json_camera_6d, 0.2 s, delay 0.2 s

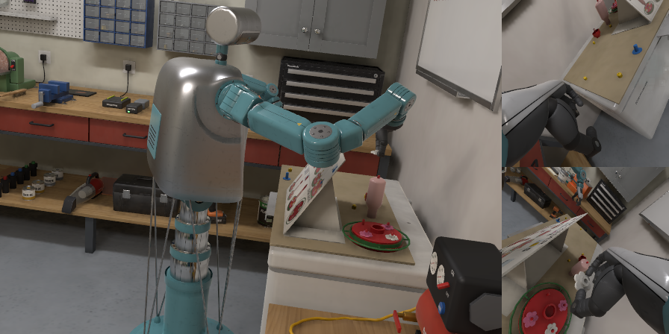R 388 -35 1604, -10 95 30, 14 -28 95, 19, tips 17 22 106, 17 69 108, 7 43 68. L 145 -129 2409, -11 95 30, -87 -23 43, 31, tips 15 -15 107, 16 -78 108, 6 -43 74. Base. Camera 682, 10 -95 -29
{"right": {"position": [0.388, -0.035, 1.604], "rotation": [-0.985, -0.135, 0.107, 0.141, -0.280, 0.949], "gripper": 0.019, "thumb": [0.017, 0.022, 0.106], "index": [0.017, 0.069, 0.108], "middle": [0.007, 0.043, 0.068]}, "left": {"position": [0.145, -0.129, 2.409], "rotation": [-0.482, 0.212, -0.850, -0.869, -0.234, 0.435], "gripper": 0.031, "thumb": [0.015, -0.015, 0.107], "index": [0.016, -0.078, 0.108], "middle": [0.006, -0.043, 0.074]}, "base": [0.000, 0.000, 0.000]}

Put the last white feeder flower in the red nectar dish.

{"right": {"position": [0.383, 0.019, 1.641], "rotation": [-0.998, -0.062, -0.021, -0.001, -0.296, 0.955], "gripper": 0.017, "thumb": [0.016, 0.023, 0.105], "index": [0.018, 0.067, 0.107], "middle": [0.007, 0.044, 0.068]}, "left": {"position": [0.145, -0.129, 2.409], "rotation": [-0.482, 0.212, -0.850, -0.869, -0.235, 0.435], "gripper": 0.031, "thumb": [0.015, -0.015, 0.107], "index": [0.016, -0.078, 0.108], "middle": [0.006, -0.043, 0.074]}, "base": [0.000, 0.000, 0.000]}
